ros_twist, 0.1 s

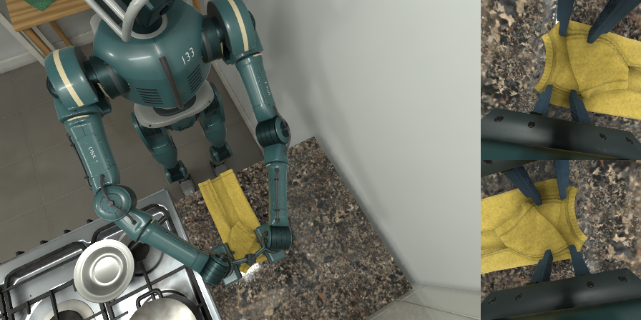R 597 -42 165, 1 26 -96, 100 0 1, 33. L 601 64 163, 1 -12 -99, -100 1 -1, 33. Base. Camera 601 -39 1124, -30 17 -94, 44 90 2

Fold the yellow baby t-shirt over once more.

right_twist: {linear: {x: -0.005, y: 0.004, z: -0.018}, angular: {x: 0.00, y: 0.00, z: 0.00}}
right_gripper: {position: 0.033}
left_twist: {linear: {x: 0.002, y: 0.007, z: -0.026}, angular: {x: 0.00, y: 0.00, z: 0.00}}
left_gripper: {position: 0.033}
cmd_vel: {linear: {x: 0.000, y: 0.000}, angular: {z: 0.00}}
